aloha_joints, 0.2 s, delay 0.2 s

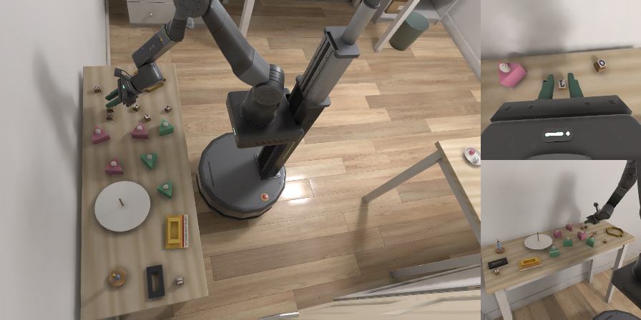R joints 20 52 91 129 19 37, 662 -117 60, 77 -1 -63, -1 -100 0, 27. Torso joints 468. Base. Camera 513 705 1145, -26 -40 -88, -96 22 18
[0.352, 0.908, 1.596, 2.254, 0.338, 0.641, 0.25, 0.468, 0.000, 0.000, 0.000]

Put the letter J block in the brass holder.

[0.362, 0.982, 1.584, 2.360, 0.384, 0.520, 0.25, 0.468, 0.000, 0.000, 0.000]
